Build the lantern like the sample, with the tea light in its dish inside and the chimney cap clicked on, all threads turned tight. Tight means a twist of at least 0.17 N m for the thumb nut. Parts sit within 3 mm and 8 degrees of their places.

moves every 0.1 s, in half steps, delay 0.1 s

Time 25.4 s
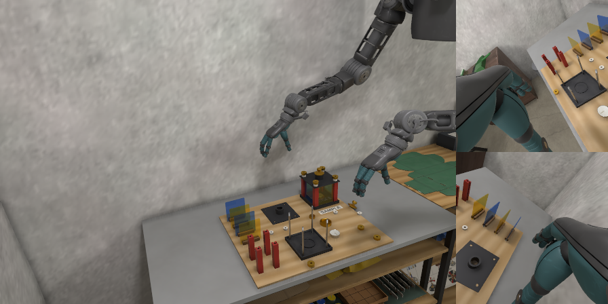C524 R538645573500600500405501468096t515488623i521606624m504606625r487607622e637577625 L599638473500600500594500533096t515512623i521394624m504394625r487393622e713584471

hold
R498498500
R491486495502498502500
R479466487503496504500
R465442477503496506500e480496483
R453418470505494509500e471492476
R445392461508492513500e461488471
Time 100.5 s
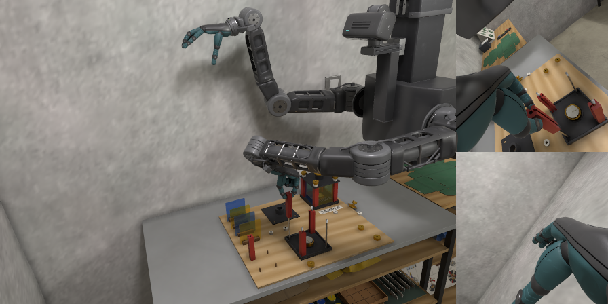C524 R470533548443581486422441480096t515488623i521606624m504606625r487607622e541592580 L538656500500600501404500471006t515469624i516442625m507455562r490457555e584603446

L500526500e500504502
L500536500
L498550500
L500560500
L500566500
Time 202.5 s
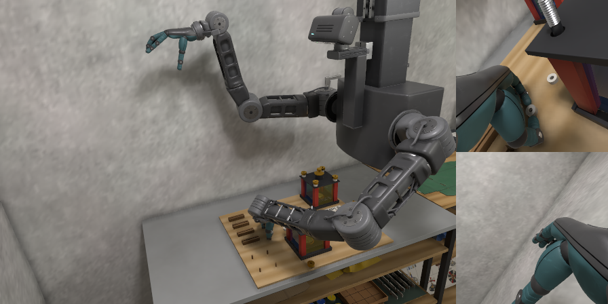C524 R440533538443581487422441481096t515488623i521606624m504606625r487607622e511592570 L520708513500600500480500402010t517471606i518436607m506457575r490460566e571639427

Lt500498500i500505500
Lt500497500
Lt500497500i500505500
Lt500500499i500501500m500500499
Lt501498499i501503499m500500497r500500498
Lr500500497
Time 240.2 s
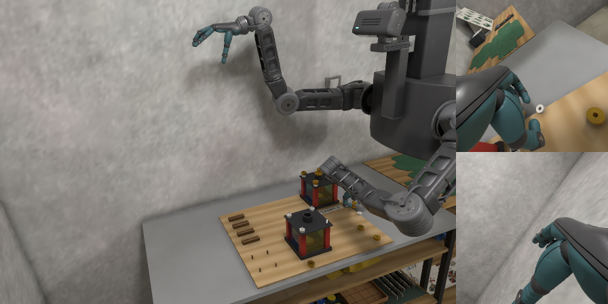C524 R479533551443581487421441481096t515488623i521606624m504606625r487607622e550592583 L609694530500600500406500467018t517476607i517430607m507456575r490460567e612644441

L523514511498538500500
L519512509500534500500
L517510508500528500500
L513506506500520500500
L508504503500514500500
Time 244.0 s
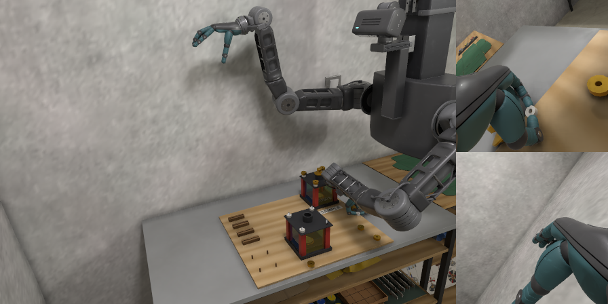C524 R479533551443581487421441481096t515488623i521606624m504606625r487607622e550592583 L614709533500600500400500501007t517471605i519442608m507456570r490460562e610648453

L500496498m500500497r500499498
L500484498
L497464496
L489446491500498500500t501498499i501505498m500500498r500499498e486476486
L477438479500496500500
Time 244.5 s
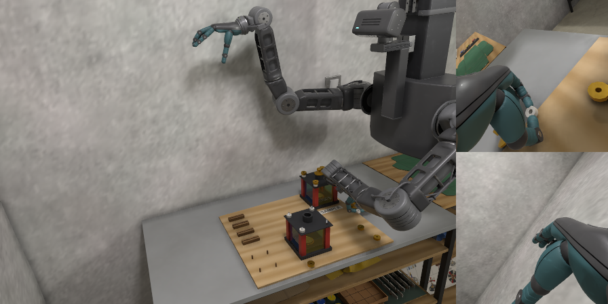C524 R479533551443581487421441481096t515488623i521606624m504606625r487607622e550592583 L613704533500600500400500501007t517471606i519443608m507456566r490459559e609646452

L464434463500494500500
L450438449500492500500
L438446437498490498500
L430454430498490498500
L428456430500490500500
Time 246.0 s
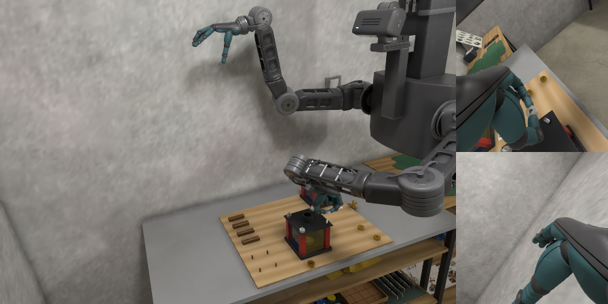C524 R479533551443581487421441481096t515488623i521606624m504606625r487607622e550592583 L568670486500600501403500476006t518470606i519443608m507456565r490458558e608615425

L495516495t499498499i500504498
hold
hold
L500500500
hold
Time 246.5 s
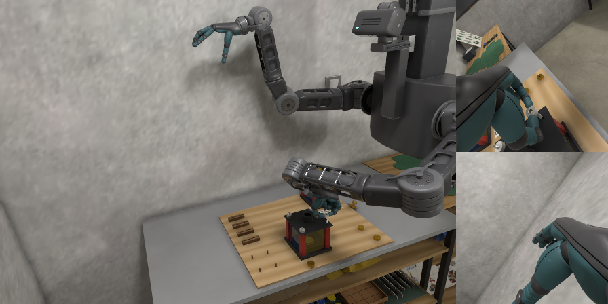C524 R479533551443581487421441481096t515488623i521606624m504606625r487607622e550592583 L567673485500600500403500476006t517470606i518442608m507456565r490458558e608616425

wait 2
L502502500
L502506500498500500500
L502512500
L502520500
L502526500
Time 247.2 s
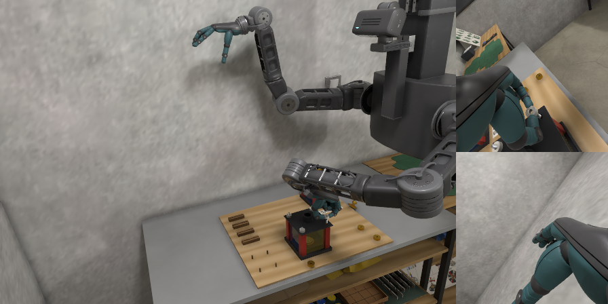C524 R479533551443581487421441481096t515488623i521606624m504606625r487607622e550592583 L568674485500600500403500476006t517470606i518442608m507456565r490458558e608617426

L502530500
L500526500
L500516500
L500508500t500499499i500502499
Lt500499500i500500501
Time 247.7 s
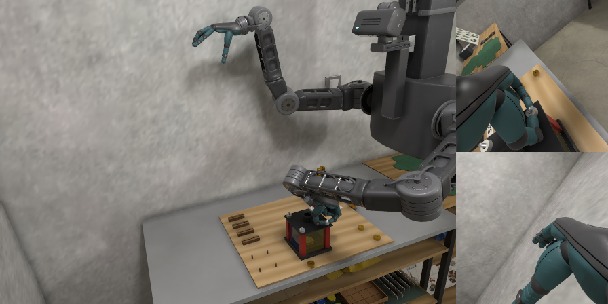C524 R479533551443581487421441481096t515488623i521606624m504606625r487607622e550592583 L568680485500600500403500476006t517470606i518442608m507456565r490458558e608620426

Lt500502500i500498500
Lt499505500i499496500
Lt499511500i498486500m500500502r500501502
Lt498510500i498483500m500501506r500501505
Lt498511501i498483500m500500506r500501506
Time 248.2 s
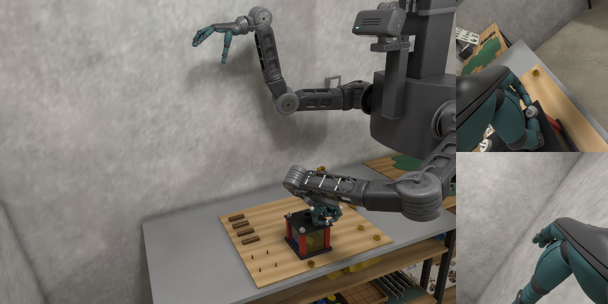C524 R479533551443581487421441481096t515488623i521606624m504606625r487607622e550592583 L568680485500600500403500476017t516477606i518435607m507456566r490459559e608620427

Lt499508500i499493500m499500506r500501505
Li500501500m499500504r500501504
Lt501505500i500504501
hold
Li500502500
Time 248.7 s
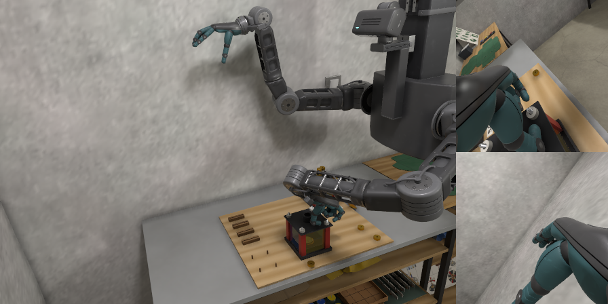C524 R479533551443581487421441481096t515488623i521606624m504606625r487607622e550592583 L568680485500600500403500476027t515484607i516426608m506457574r490460566e608620426

L498506500500498500500t502502499
hold
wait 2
L502504498t501502499
L502500498
L502490498t501501499
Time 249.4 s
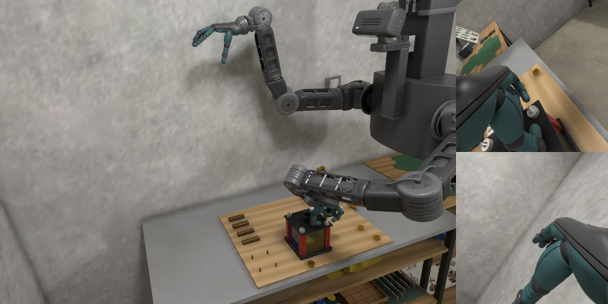C524 R479533551443581487421441481096t515488623i521606624m504606625r487607622e550592583 L568680485499600500403499475026t516483607i517427608m506457574r490460566e608620426

L500480498t501501499
L498472500t501497499
L498470500t500496500
L500472500t500496500
L500482500t499497500
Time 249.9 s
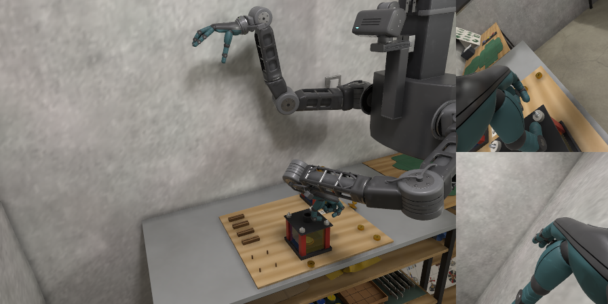C524 R479533551443581487421441481096t515488623i521606624m504606625r487607622e550592583 L568674485500600500403499475024t517481606i517427608m506457574r490460566e608618426

L500492500
hold
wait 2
Lt500501501i500499502m500500501
Lt501505509i500492511m500499512
Lt502516516i501480517m499489532
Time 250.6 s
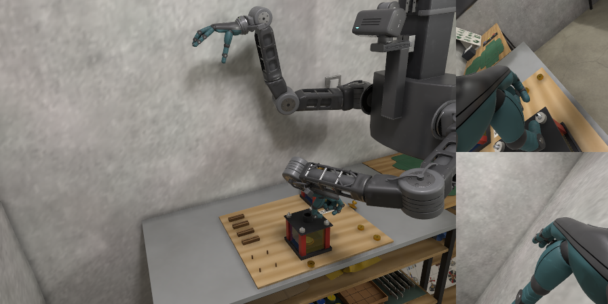C524 R479533551443581487421441481096t515488623i521606624m504606625r487607622e550592583 L568673485500600500403500475022t516479607i516427609m506457574r490460566e608617425

Lt500527516i505472514m499461547
Lt499527508i507477505m501441538
Lm501454519
Lt498508499i503497499m501474502
Lt499504499m501489499
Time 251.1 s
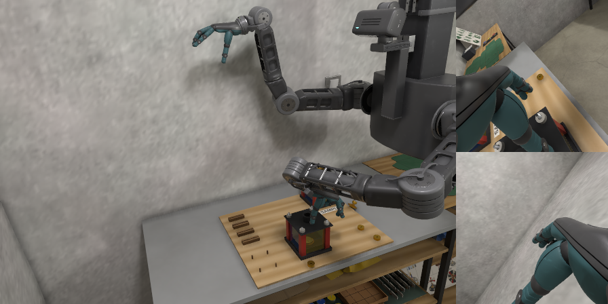C524 R479533551443581487421441481096t515488623i521606624m504606625r487607622e550592583 L568673485500600500403500475094t516510623i523398626m506402626r490460566e608617425

hold
hold
hold
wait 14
L500500500500496500500t500499500
L498498498500490500500t500498501i501498500m500501501e503494494
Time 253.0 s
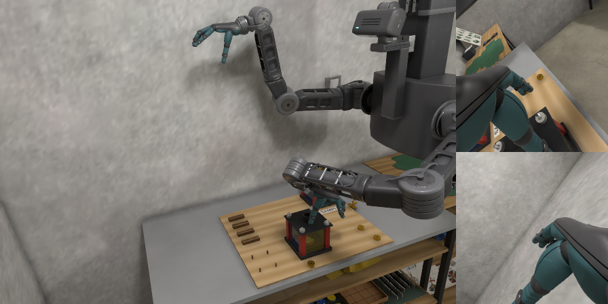C524 R479533551443581487421441481096t515488623i521606624m504606625r487607622e550592583 L568673485500600500403500475096t516513623i523397625m507394625r490460566e608617425

L497498496500484500500e505494491
L493496491500476500500t499498501i501500500m500502500
L491494491500468500500
L491492491500464500500t500497501i500502501m500503500
L491494491500462500500t500495501i499505501
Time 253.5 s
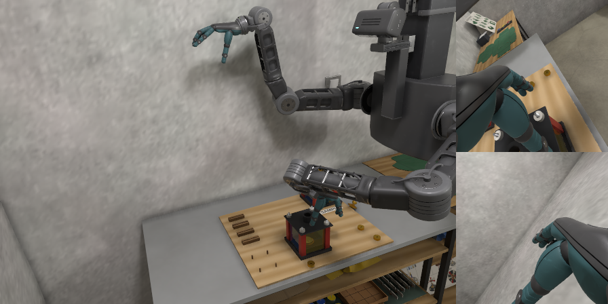C524 R479533551443581487421441481096t515488623i521606624m504606625r487607622e550592583 L566672483500600499411500455096t515510624i524396625m507396625r490460566e610617422

L491494489500462500500t500497500i499503500m500503500
L489494489502462500500t500495501i500501500m500503500
L489494489502462500500t500499500i500501500m500503500e523494475
L491494489500462500500t500495501i500502500
L491494489500462500500t500499500i500503500m500503500
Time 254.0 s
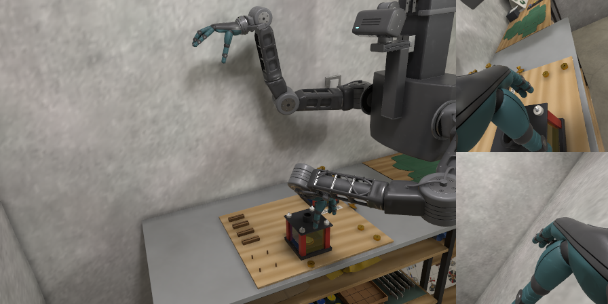C524 R479533551443581487421441481096t515488623i521606624m504606625r487607622e550592583 L564670481500600500431500427089t515504625i524401626m507401625r490460566e616617417

L489494489500462500500t500496500i500501500
L489494489500462500500t500499499i500502500m500503500
L491492489500462500500t500497500
L491494489500462500500t500499500i500503500m500503500
L491494491500462500500t500497500i500501500
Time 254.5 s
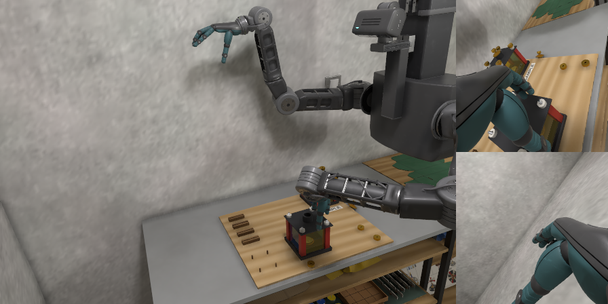C524 R479533551443581487421441481096t515488623i521606624m504606625r487607622e550592583 L561668478500600499461500408081t515500625i523404626m506404625r490460566e622616411

L489494491500462502500t500492501i500503501m500505500r500499498e525488479
L491494489502462502500t500499500i500499500m500501500r500499500
L491494489502462500500t500495500i500503500m500504500r500500499
L491494489500462500500t500502499i500501499m500501500r500500501
L489492491500462500500t500500499i500502499m500503500
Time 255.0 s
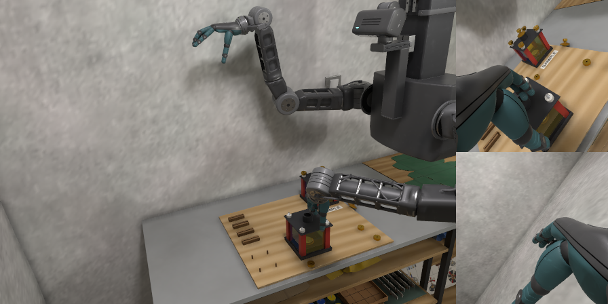C524 R479533551443581487421441481096t515488623i521606624m504606625r487607622e550592583 L559667475500600500495500400072t515495625i523407626m506409625r490460565e629615406

L489492489500462500500i500502500r500500501
L491494489500462500500t500497500i500501500m500502500
L491494489500460500500t500490500i500504500m500505499r500500499
L491494491500462500500t500497500i500504500m500503500r500500501
L491494489500462500500i500504500
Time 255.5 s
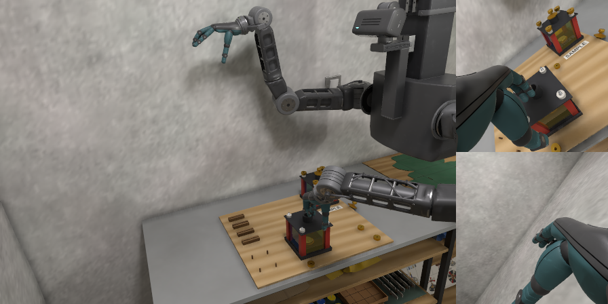C524 R479533551443581487421441481096t515488623i521606624m504606625r487607622e550592583 L556665472500600500530499405064t515491624i523411625m506413625r490460565e636613402

L489494489500462502500t500497500i500502500m500502500r500500501e520486488
L491494489500462502500t499500500i500503500m500502500e520486488
L491494491500462500500t500495500i500501500m500502500r500500499e513486492
L491494491502462500500t499500500i500504500m500502500
L489494491500462500500t500495500i500502500m500502500
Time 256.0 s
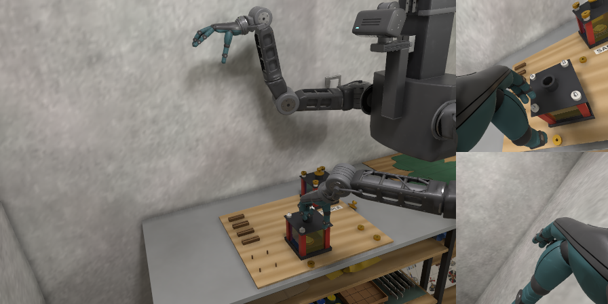C524 R479533551443581487421441481096t515488623i521606624m504606625r487607622e550592583 L554663469500600500561500421058t515489624i523415626m506416625r490460566e640610399

L489494489500462500500t500499500i500504500m500503500
L491492489500462500500t500495500i500501500
L491492489500462500500t500499500i500503500m500503500
L491496491500462500500t500496500
L491508491500460500500t500499500i500504500m500503500
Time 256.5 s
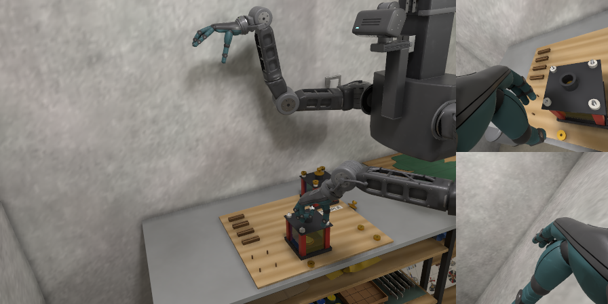C524 R479533551443581487421441481096t515488623i521606624m504606625r487607622e550592583 L551662466500600500584500446051t515485624i523419626m506419625r490460566e643609398

L493524493500460500500t500496500i500502500
L497544496500462500500t500499500i500504500m500503500
L498564498500462500500t500496500i500502500
L500584500500462500500t500499500i501503500m500503500
L500594500500462500500t500496500i500502500e488542517
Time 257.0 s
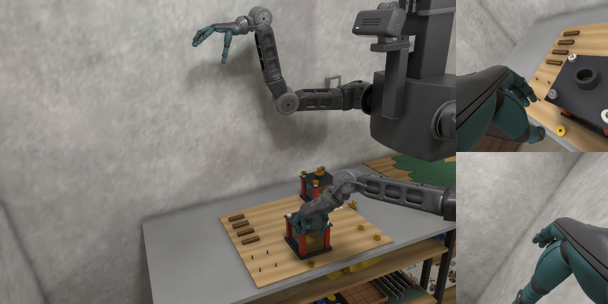C524 R479533551443581487421441481096t515488623i521606624m504606625r487607622e550592583 L550672465500600500598500479043t515481624i523423626m506423625r490460566e642613399

L500588500500466500500t500499500i500503500m500503500e488540517
L500574500500472502500t500495499i500503499e490538517
L500554500500478502500t500501500i500501500m500500501
L500534500500486500500t500501500i500501500m500501500
L500516500500494500500
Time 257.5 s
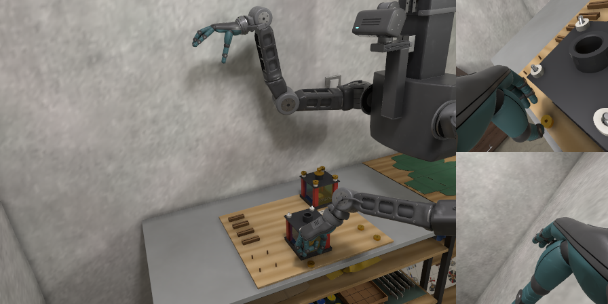C524 R479533551443581487421441481096t515488623i521606624m504606625r487607622e550592583 L550691465500600500600500505037t515478624i524426625m506426626r490460566e639623403

hold
hold
L500500500
hold
hold
hold
L498500500
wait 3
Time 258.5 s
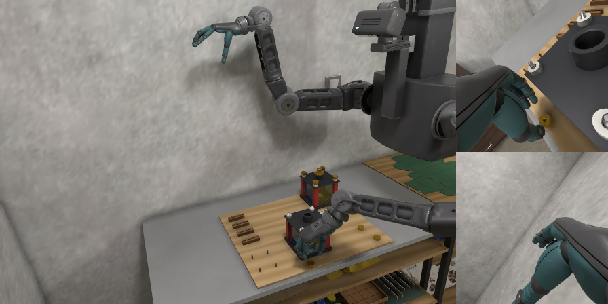C524 R479533551443581487421441481096t515488623i521606624m504606625r487607622e550592583 L550693465500600500600500506038t515479624i523427625m506427625r490460566e639625404

L500508500
L498518500500498500500
L498532502
L498538502
L500538502
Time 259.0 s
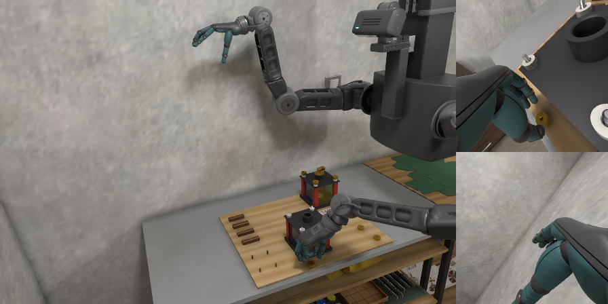C524 R479533551443581487421441481096t515488623i521606624m504606625r487607622e550592583 L549697465500600500600500507038t515479624i523427625m506427625r490460566e638626405

L500532500
L500522500
L500512500
hold
hold
